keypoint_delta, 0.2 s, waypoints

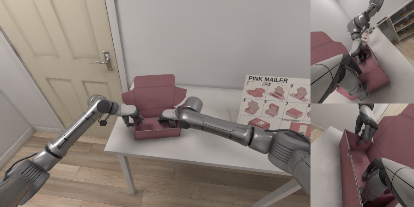R 62 643 511, 0 100 1, -83 0 56, 15, tips 16 27 119, 18 71 120, 7 48 75, -11 43 67. L -98 599 502, 24 97 7, -94 25 -23, 7, tips 16 -31 122, 19 -61 124, 7 -49 72, -11 -43 71. Base. Camera 646, 0 67 74, 100 0 0

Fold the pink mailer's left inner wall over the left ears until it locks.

R499511500497499502505500496t499501502i499503502m500500497r500501497 L504520502496501496483506493t500498500i500506500m500501507r500500500 B500500500
